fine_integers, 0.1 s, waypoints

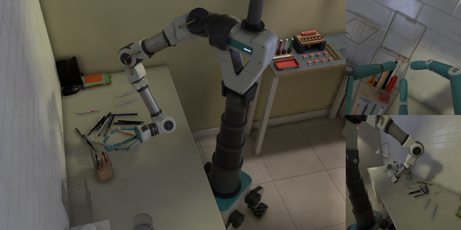R 489 -352 167, 91 -41 -1, -41 -91 -6, 29, tips 0 -21 200, 18 11 200, -18 10 199. Base. Camera 1171 600 1554, -53 -44 -72, -65 76 0
48932,-35161,16721,20082,-4922,20166,2918,0,-2117,19971,1800,1058,19959,-1813,1043,19920,0,0,0

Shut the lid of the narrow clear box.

46629,-34251,19576,20053,-4973,20208,2991,0,-2111,19975,1837,1066,19968,-1816,1032,19917,1,-26,1
